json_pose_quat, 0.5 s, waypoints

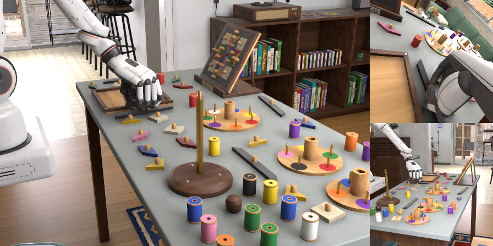R 500 106 771, 4 -3 -100, 73 -68 5, 0, tips 25 50 154, 26 79 156, 9 62 102, -14 57 91, -30 56 82. Base. Camera 98 -1131 1246, 37 85 -37, 91 -41 -1
{"arm": {"position": [0.500, 0.106, 0.771], "rotation": [0.023, 0.915, 0.402, 0.012], "gripper": 0.000, "thumb": [0.025, 0.050, 0.154], "index": [0.026, 0.079, 0.156], "middle": [0.009, 0.062, 0.102], "ring": [-0.014, 0.057, 0.091], "little": [-0.030, 0.056, 0.082]}, "base": [0.000, 0.000, 0.000]}

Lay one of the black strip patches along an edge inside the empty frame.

{"arm": {"position": [0.501, 0.133, 0.806], "rotation": [0.027, 0.914, 0.405, 0.014], "thumb": [0.026, 0.056, 0.152], "index": [0.027, 0.075, 0.154], "middle": [0.009, 0.062, 0.094], "ring": [-0.014, 0.058, 0.083], "little": [-0.030, 0.058, 0.075]}}
